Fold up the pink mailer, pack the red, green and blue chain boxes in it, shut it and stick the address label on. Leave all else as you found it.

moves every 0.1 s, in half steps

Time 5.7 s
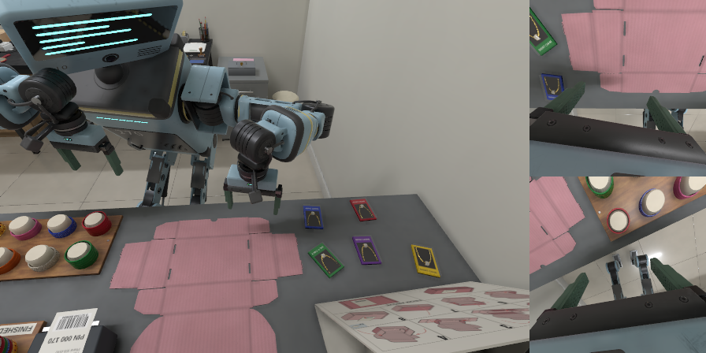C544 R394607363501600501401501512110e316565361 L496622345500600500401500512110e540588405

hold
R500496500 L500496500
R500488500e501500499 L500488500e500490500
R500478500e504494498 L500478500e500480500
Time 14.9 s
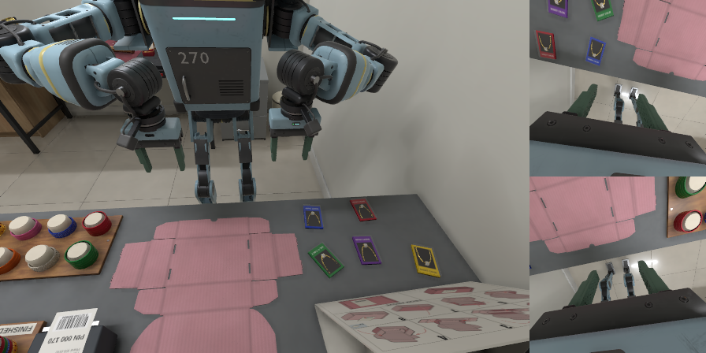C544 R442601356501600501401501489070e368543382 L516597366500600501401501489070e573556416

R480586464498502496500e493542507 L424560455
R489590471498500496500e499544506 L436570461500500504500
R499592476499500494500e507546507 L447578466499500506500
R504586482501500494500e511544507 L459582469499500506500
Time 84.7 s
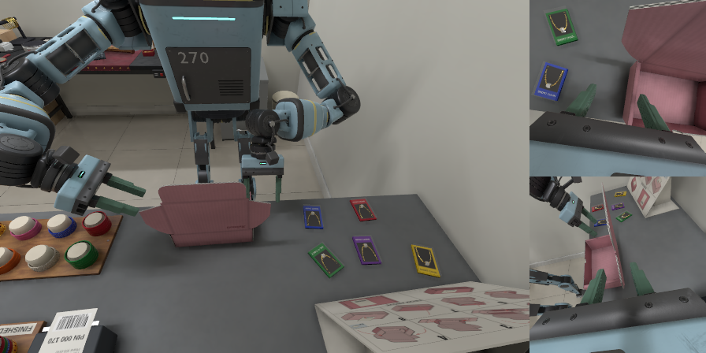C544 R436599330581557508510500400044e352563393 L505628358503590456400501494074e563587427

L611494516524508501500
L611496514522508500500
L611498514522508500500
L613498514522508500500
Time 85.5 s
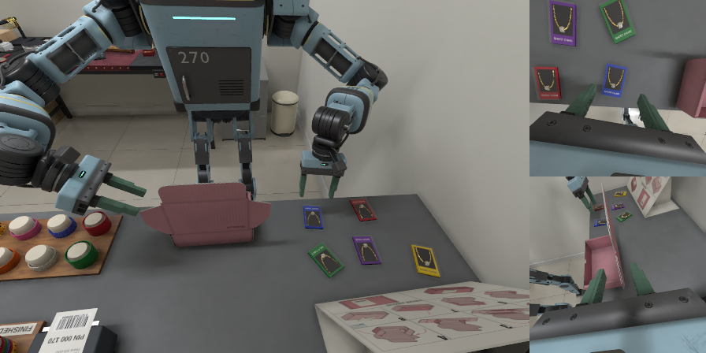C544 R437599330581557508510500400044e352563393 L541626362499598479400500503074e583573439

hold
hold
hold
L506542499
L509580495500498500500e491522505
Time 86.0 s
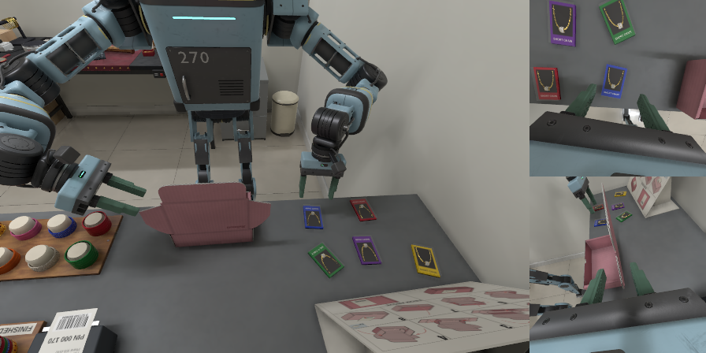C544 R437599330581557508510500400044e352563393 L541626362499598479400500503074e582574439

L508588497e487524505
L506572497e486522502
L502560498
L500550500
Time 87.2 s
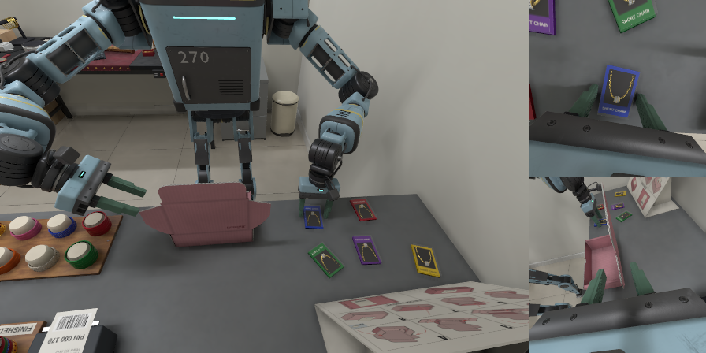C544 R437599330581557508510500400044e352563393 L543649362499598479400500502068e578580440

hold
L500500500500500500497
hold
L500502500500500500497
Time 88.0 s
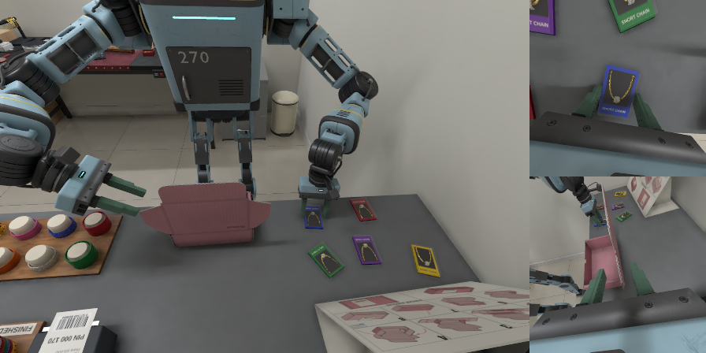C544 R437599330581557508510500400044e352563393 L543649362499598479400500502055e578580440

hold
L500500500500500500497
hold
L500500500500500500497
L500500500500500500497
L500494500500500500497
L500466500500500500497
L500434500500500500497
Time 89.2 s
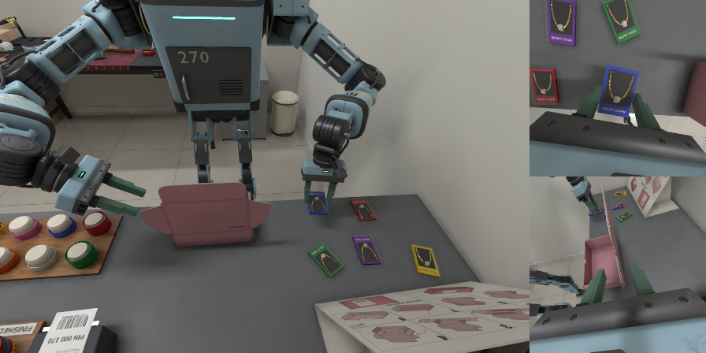C544 R436599330581557508510500400044e352563393 L543631362499598479400500502055e582574439

L500500500502500500497
L500500500500500500497
L500500500500500500497
L500500500500500500497
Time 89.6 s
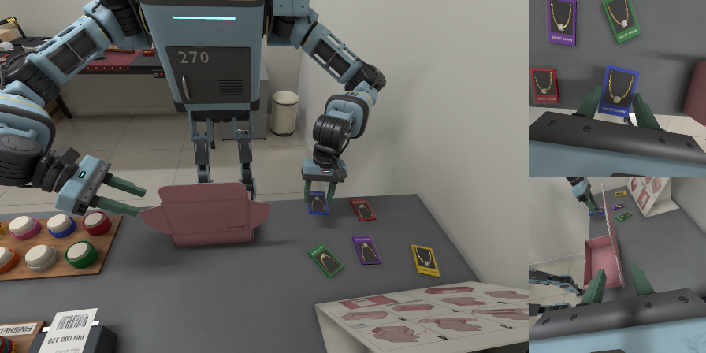C544 R437599330581557508510500400044e352563393 L543631362499598479400500502055e582574439

L500500500500500500497
L500498500500500500497
L500498500500500500497
L500498500500500500497
L500500500500500500497
L500500500500500500497
L500500500500500500497
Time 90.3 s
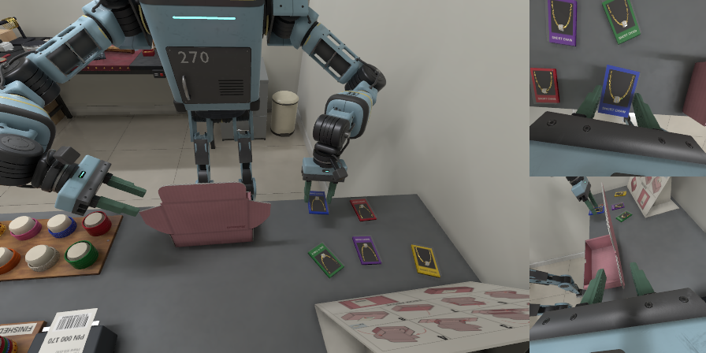C544 R437599330581557508510500400044e352563393 L543631362499598479400500502055e582574439

L474496497500498500497
L428486492500494500497
L395480488500490500500e454518445
L387478488500490500500
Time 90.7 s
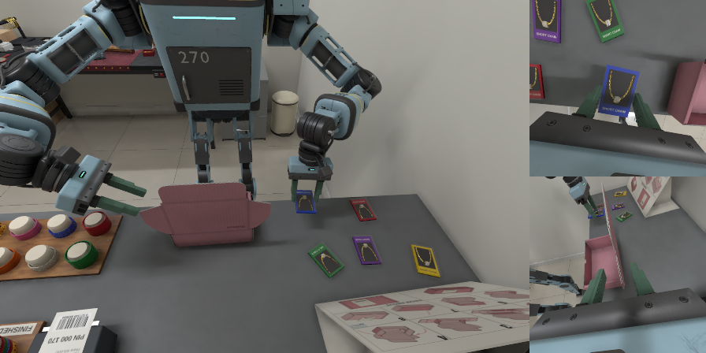C544 R437599330581558508510500400044e352563393 L533629361500598479400500499055e576577432

L389480488500492500500
L391482488500492500500
L393486486500492500500
L393490482500494500500
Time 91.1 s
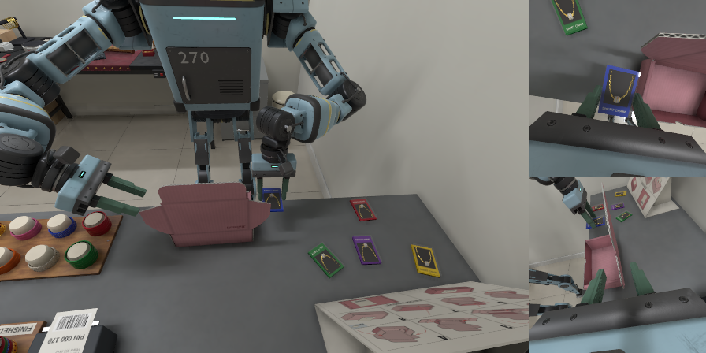C544 R437599330581558508510500400044e352563393 L506625357502598479400500492055e561581420

L396496478
L400502477500498500500
L406508476e420498461
L412518478e425498470
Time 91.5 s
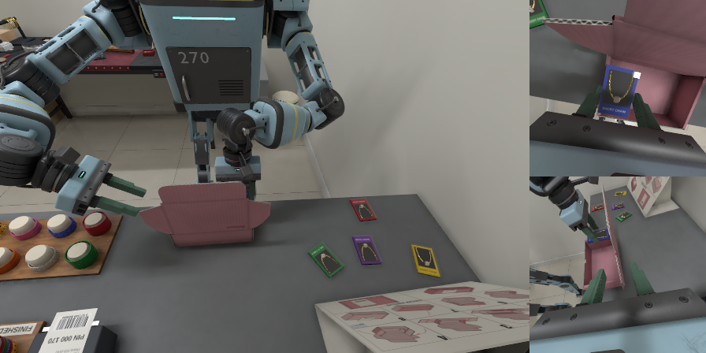C544 R437599330581558508510500400044e352563393 L484625352503598480401501490055e543582410

L424534482e432506482
L439558487e442516496
L457572491e455520505
L470574497e467522508
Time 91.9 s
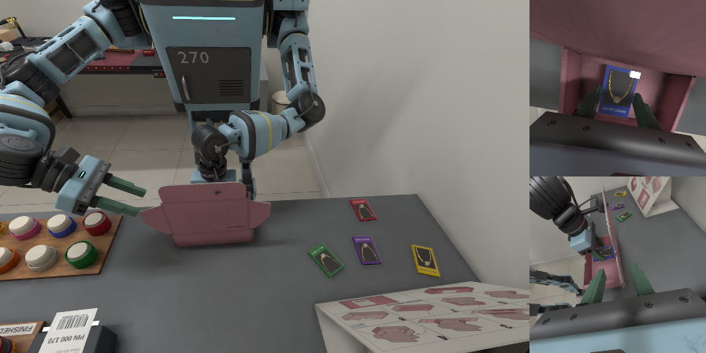C544 R436600330581558508510500400044e352563393 L471636349503598480401501490055e530585408

L484564498498500502497
L492552499500500502497
L498532500500500500497
L500516502500500500497
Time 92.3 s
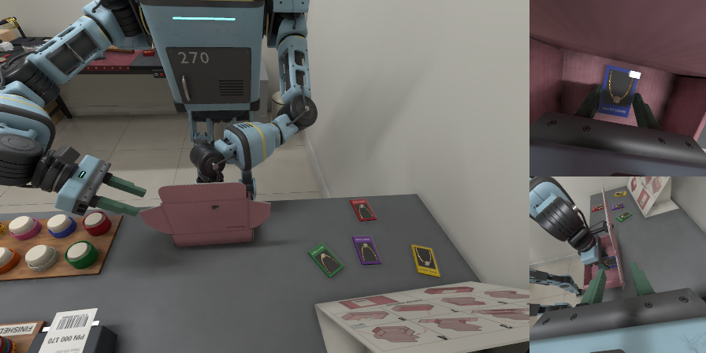C544 R437599330581557508510500400044e352563393 L468647349502598480401500490055e526588410

hold
L500500500500500500497
L500498500500500500497
L500498500500500500497
L502500498500500500497
L502500500500500500497
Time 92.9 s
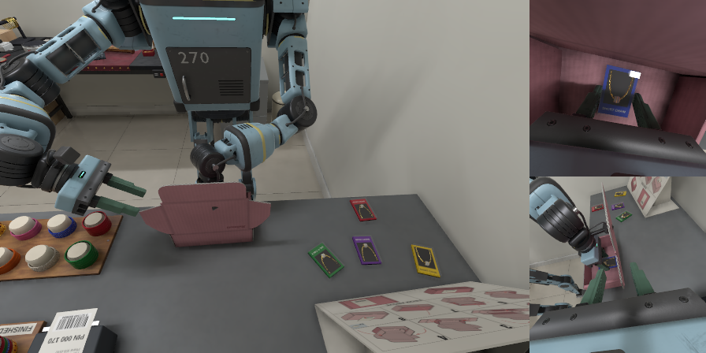C544 R437599330581557508510500400044e352564393 L468648349502598479401500490055e526588410

L500500500500500500497
L500500500500500500497
L500500500500500500519
hold
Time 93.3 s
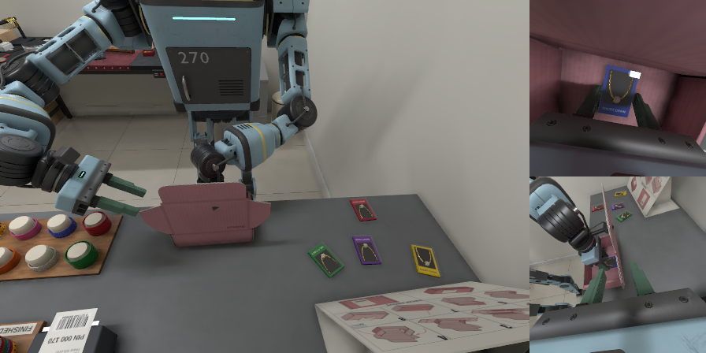C544 R437599330581557508510500400044e352564393 L468648349502598479401500490061e526588410

hold
hold
L500478500
L502436500
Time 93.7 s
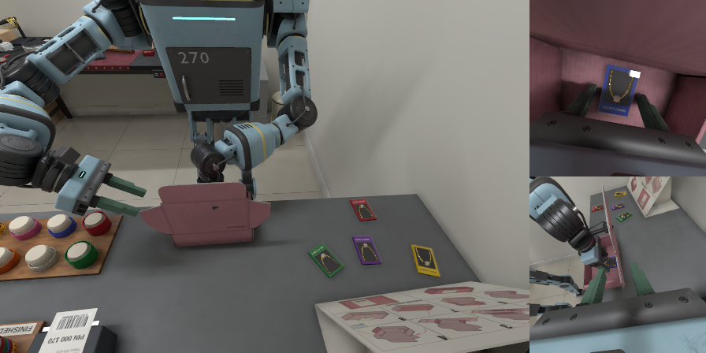C544 R437599330581557508510500400044e352564393 L468648349502598480401500490074e526588410

L514410504
L533416508
L557436514e560480501
L580454519e577484512
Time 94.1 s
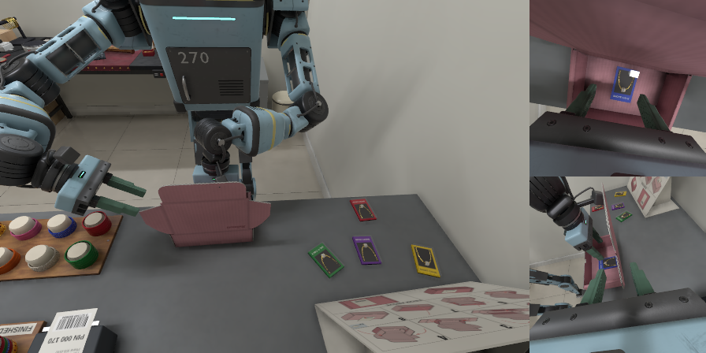C544 R436599330581557508510500400044e352563393 L475629351502598479401500490074e535583408

L600470523500498500500e591490528
L616482527500496500500
L624490526500490500500
L627496520502480500500
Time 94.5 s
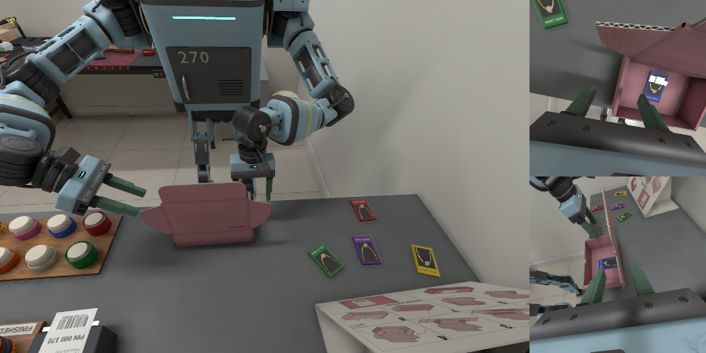C544 R437600330581557508510500400044e352563393 L499624356503598479401500486074e556582417

L627502514502470500500
L624506506500462498500
L614506486500462498500e547484531
L601506463500466500500e527480509
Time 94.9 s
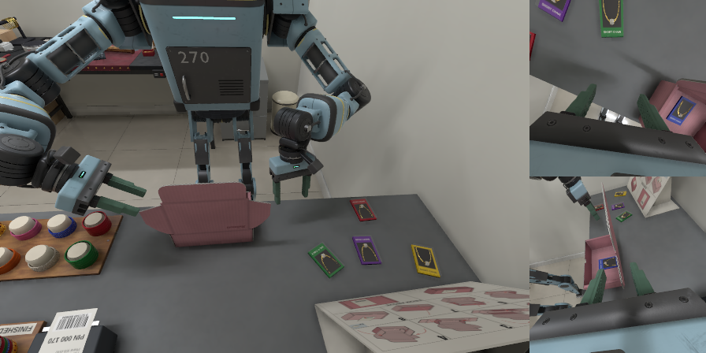C544 R437599330581557508510500400044e352563393 L525625357508598481408500462074e569580427

L584504435500474500500
L568502409500480500500
L554502397500484500500
L546502396500488500500
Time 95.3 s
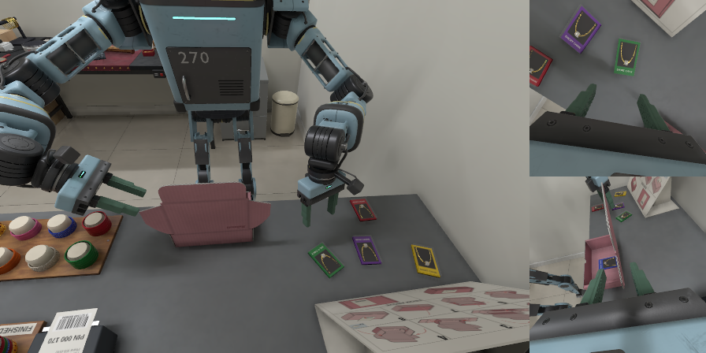C544 R437599330581558508510500400044e352563393 L541626340511598483415500447074e566576420

L536500409500490498500
L520500446
L504500480
L500500498
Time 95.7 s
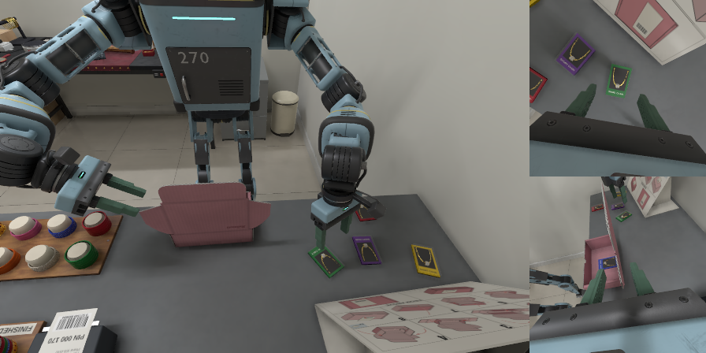C544 R436600330581558508510500400044e352563393 L547626327512598484418501443074e558572411

L498498500498500500500
hold
hold
L500540496
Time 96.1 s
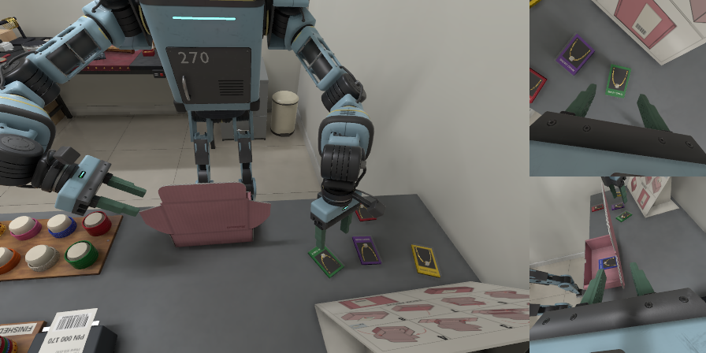C544 R437599330581557508510500400044e352563393 L546626327512598483418500443074e558572411

L499578492
L499588494
L499572494
L498560498
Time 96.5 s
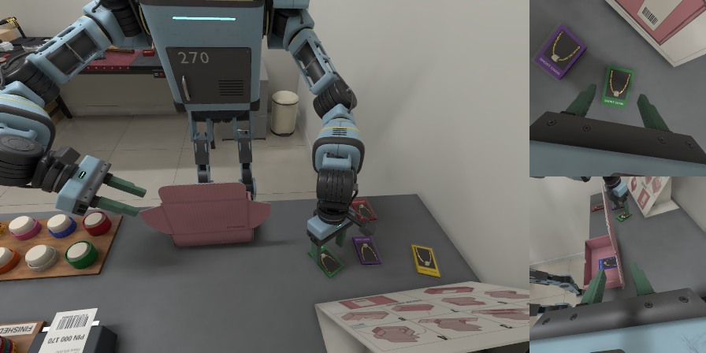C544 R437599330581557508510500400044e352563393 L546642326512598483418500443074e551577410

L498548500
L502526500
L500510500
hold
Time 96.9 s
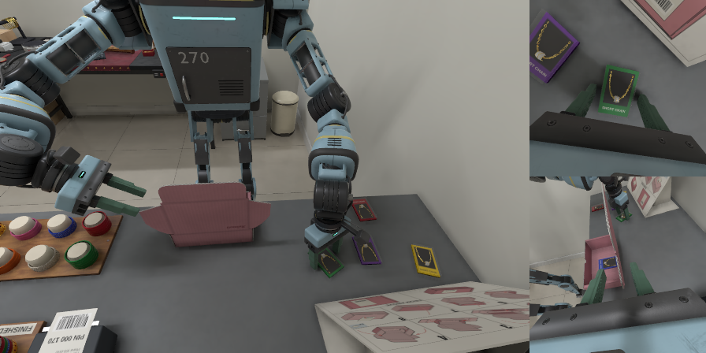C544 R437599330581558508510500400044e352563393 L546649326512598483418500443074e548578410

L500500500500500500497
L500498500500500500497
L500498500500500500497
hold
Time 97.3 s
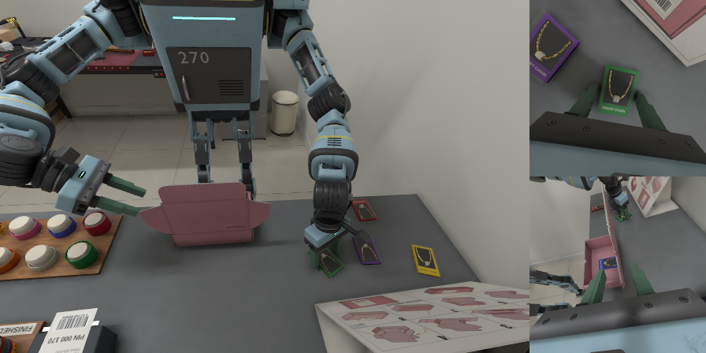C544 R437599330581557508510500400044e352563393 L546649326512598483418500443068e548578410

L500500500500500500497
hold
L500500500500500500497
hold
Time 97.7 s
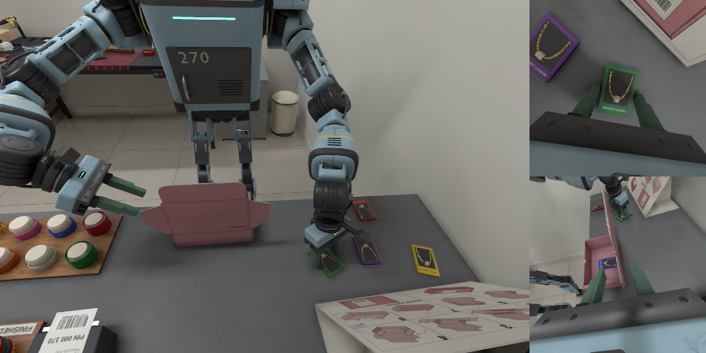C544 R437599330581557508510500400044e352563393 L546649326512598483418500443062e549578410

L500500500500500500497
hold
L500500500500500500497
hold
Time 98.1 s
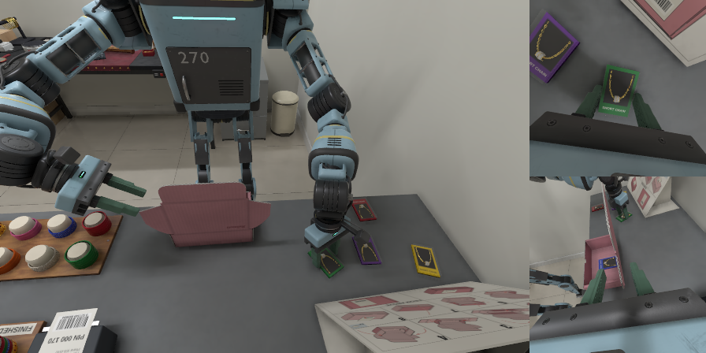C544 R437599330581557508510500400044e352563393 L546649326512598483418500443056e549578410

L500500500500500500497
hold
L500500500500500500497
L500500500500500500497
L500496500500500500497
L500466500500500500497e520486502
L500434500500498500497
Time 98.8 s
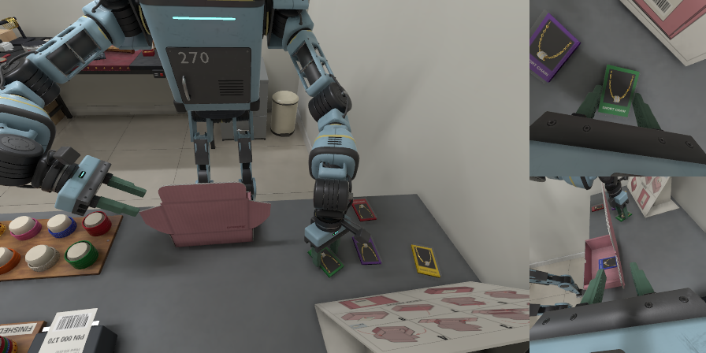C544 R437600330581557508510500400044e352564393 L546648326512598483418500443055e550577410

L502416500500500500497
L500424502500500500497
L500450500500500500497
L498484500502500500497
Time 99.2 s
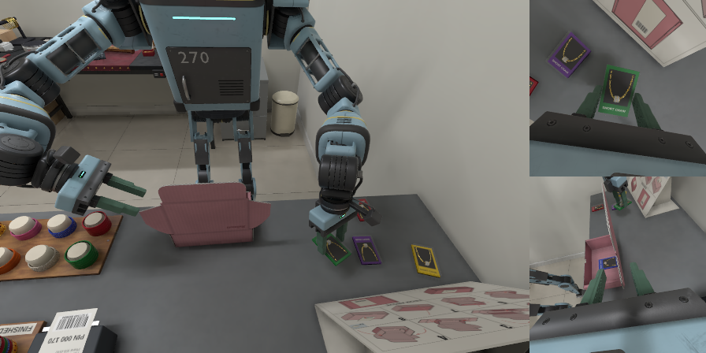C544 R437599330581557508510500400044e352563393 L546631326512598482418500443055e556573411

L500500500502500500497
L500500500500500500497
L500500500500500500497
L497500506500502500497
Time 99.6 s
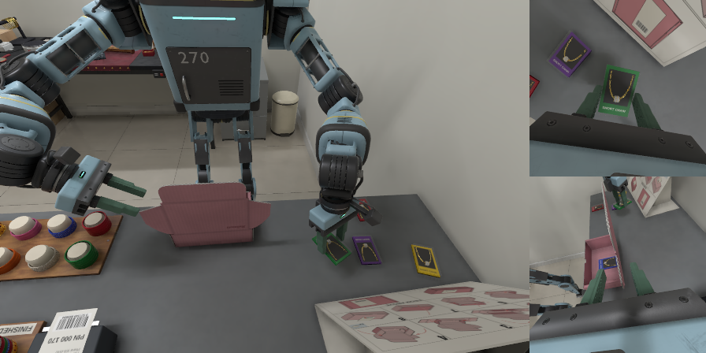C544 R437599330581557508510500400044e352563393 L546631326512598483418501443055e555573410

L478498534500506500497
L460496568500512500497
L446492591500516500497e554524556
L439490602500518500497
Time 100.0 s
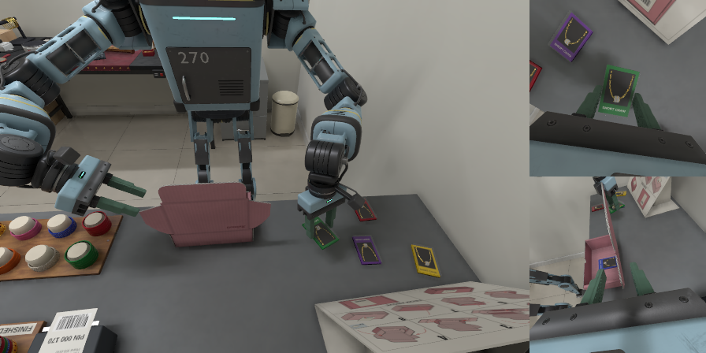C544 R437599330581557508510500400044e352564393 L539630338511598482414500449055e563577419

L432492607500520500497
L430492605502520502497
L424490588502524502497
L415486557502528500497
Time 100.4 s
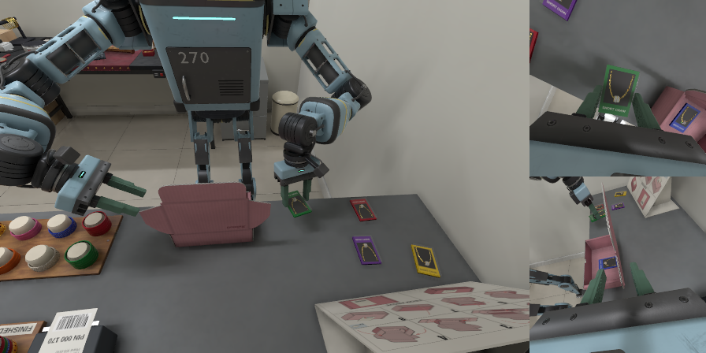C544 R437599330581557508510500400044e352563393 L524627359508598480407500463055e570581428

L404484518502532500497
L396484480500534500497e442498445
L392488462500530500497e427494436
L394494462500518500497e418498441
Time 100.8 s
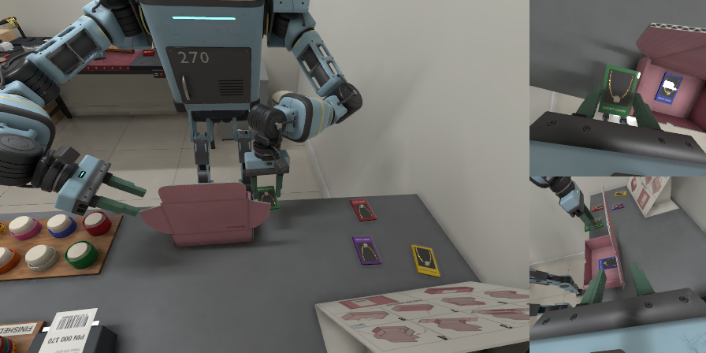C544 R437599330581557508510500400044e352563393 L502624358503598479401500486055e558582419

L393502468500510500500e413502448
L395504470
L402516473
L416536479
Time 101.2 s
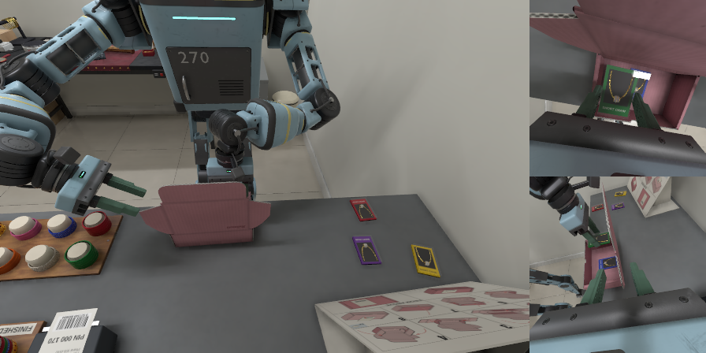C544 R437599330581557508510500400044e352563393 L480626351503598479400501490055e539582409

L433556485
L455570491
L472572497
L488560501
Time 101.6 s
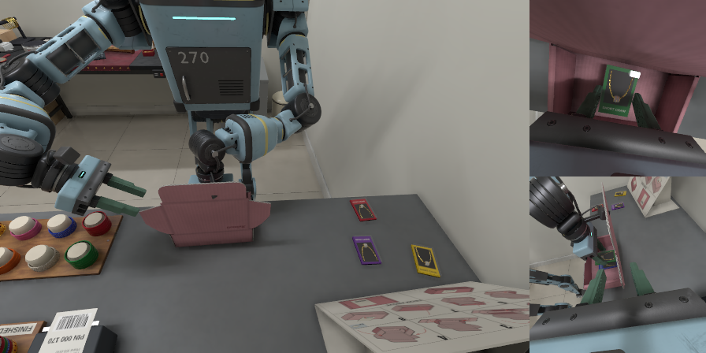C544 R437600330581558508510500400044e352563393 L469640349503598479400501490055e527586409

L496538500
L500518500
hold
hold
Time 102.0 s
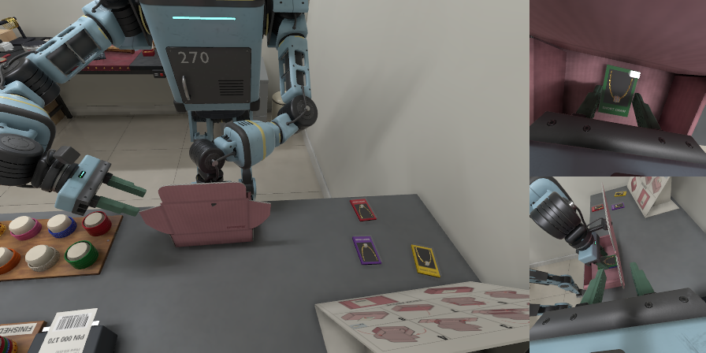C544 R437599330581557508510500400044e352563393 L468645349502598479400500490055e526588410

L502500500500500500519
hold
hold
hold
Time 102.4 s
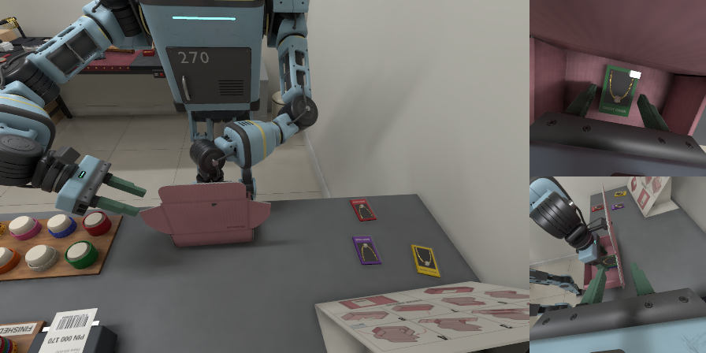C544 R437599330581557508510500400044e352563393 L468645349502598479400500490074e526588410

L500496500
L504464500e511484489
L512428501e524474485
L529418507e539474490
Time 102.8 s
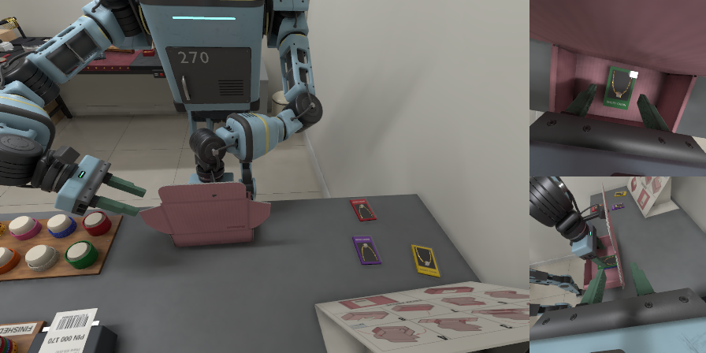C544 R436599330581557508510500400044e352563393 L470634349502598479400500490074e529585408

L551434514e554484500
L578454519e575490514
L600470525e589494528
L614480527e598494539
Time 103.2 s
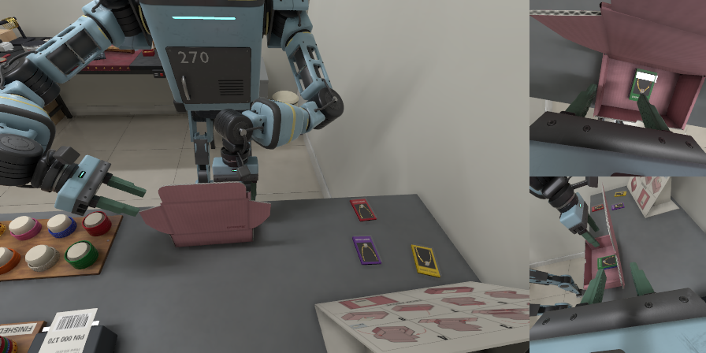C544 R437599330581557508510500400044e352563393 L485625353502598479400500490074e545582411

L620490527e599492547
L624494526502498500500
L624496524
L626502524500496500500
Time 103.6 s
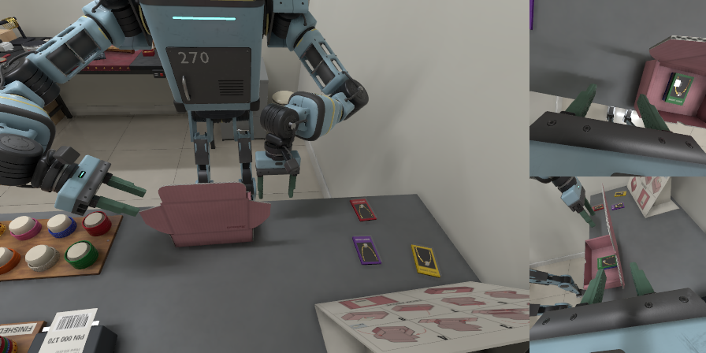C544 R437599330581557508510500400044e352563393 L515624359502598479401500489074e565580423

L624504522500496500500
L625504520
L625504520502498498500e567462566
L627504520500496498500
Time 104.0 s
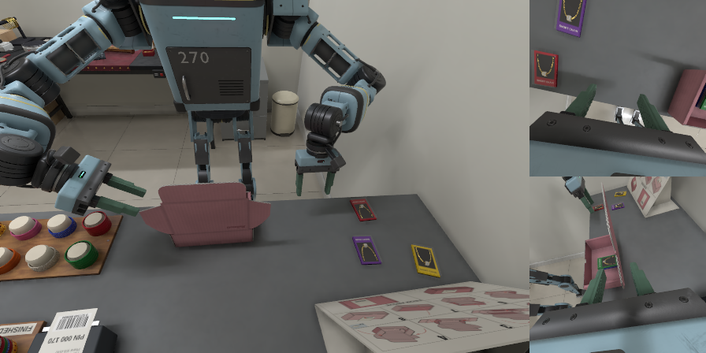C544 R437599330581557508510500400044e352563393 L542625364503598480401500487074e581574438

L624504522500496500500
L624506522500496500500
L627504520500496500500
L625504520500496500500
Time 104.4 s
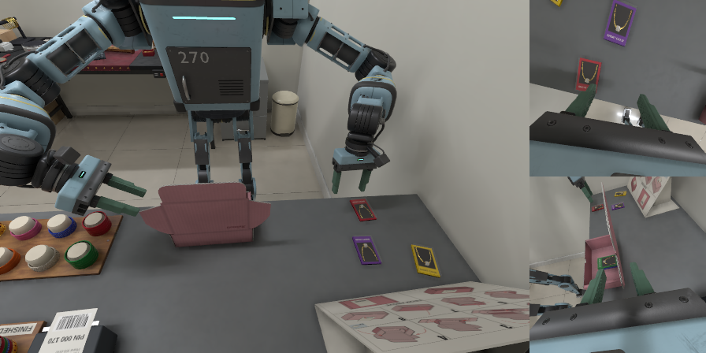C544 R437599330581557508510500400044e352563393 L569625369503598479401500484074e591566451

L619504519500496500500
L577504514
L528500505
L502500500
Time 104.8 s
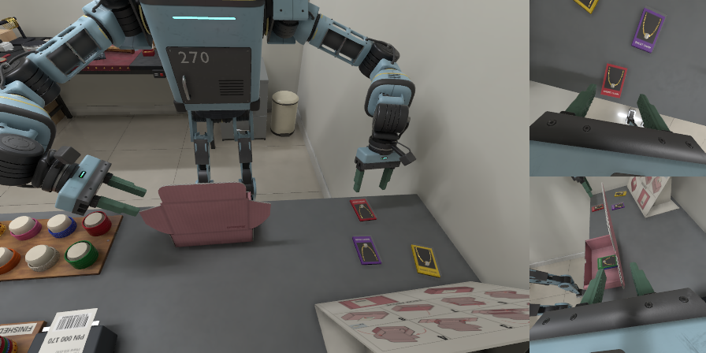C544 R437599330581557508510500400044e352563393 L583626371503598479402500483074e595562457

hold
hold
hold
L504540498
L510578497500502500500
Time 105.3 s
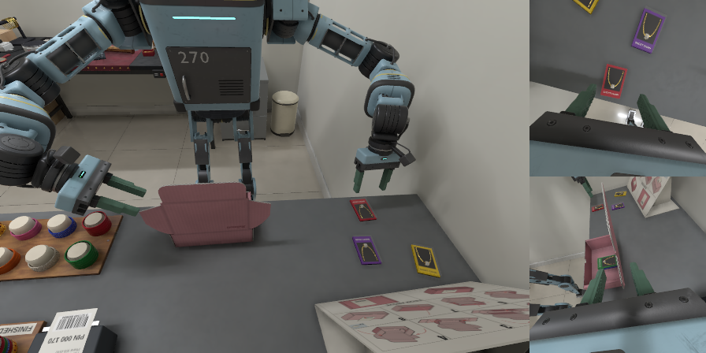C544 R437599330581557508510500400044e352563393 L583629371504598479402500483074e594563457

L510588497e487528489
L508574497500502500500
L504558498
L500548502
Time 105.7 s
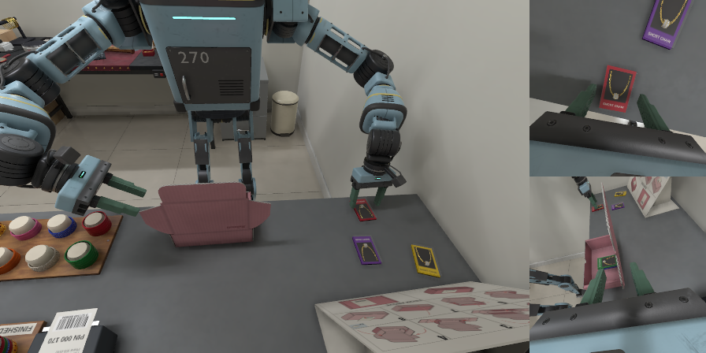C544 R437599330581558508510500400044e352563393 L585645370503598480401500484074e591569455

L500526500
hold
hold
L500500500500500500497
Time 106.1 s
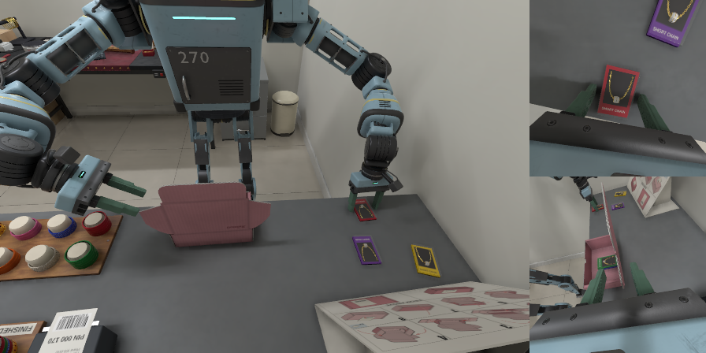C544 R437599330581557508510500400044e352563393 L585649370503598480401500484074e590570454

L500500500500500500497
L500500500500500500497
L500500500500500500497
hold
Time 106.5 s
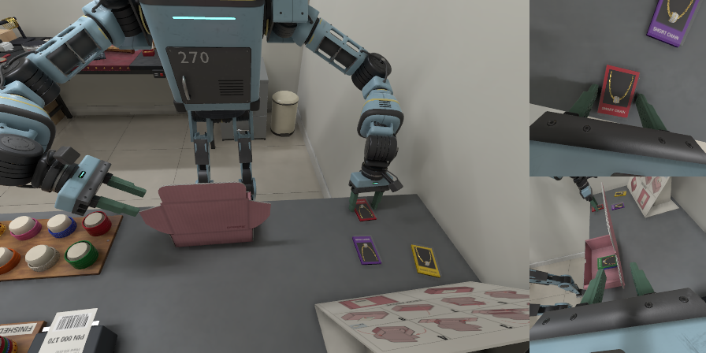C544 R437599330581557508510500400044e352563393 L585649370503598480401500484068e590570454

L500500500500500500497
hold
L500500500500500500497
hold
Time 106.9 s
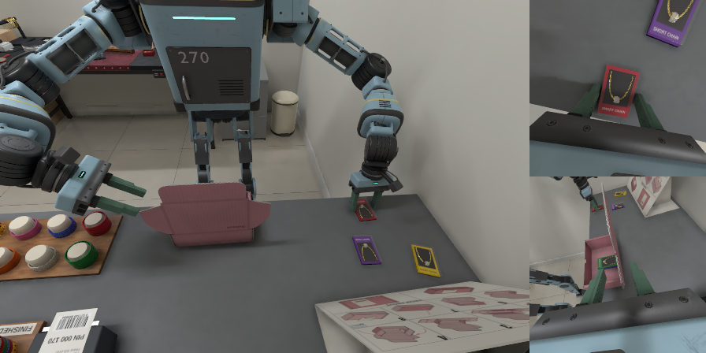C544 R437599330581557508510500400044e352563393 L585649370503598480401500484062e590570454

L500500500500500500497
hold
L500500500500500500497
hold
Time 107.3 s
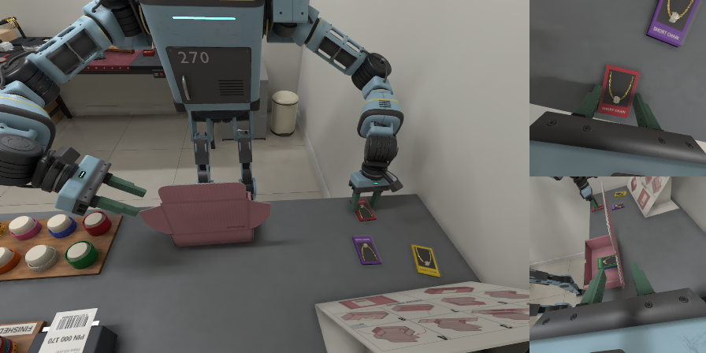C544 R437599330581557508510500400044e352563393 L585649370503598480401500484056e590570454

L500500500500500500497
hold
L500500500500500500497
L500500500500500500497
L500500500500500500497
L500494500500500500497
L500464500500500500497
L500432500500500500497
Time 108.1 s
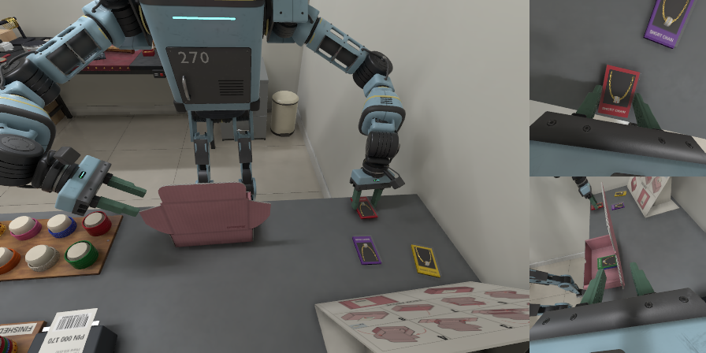C544 R437599330581557508510500400044e352563393 L585644370503598479401500484055e591569455

L500418500500500500497
L500424500500500500497
L500452500500500500497
L500484500500500500497
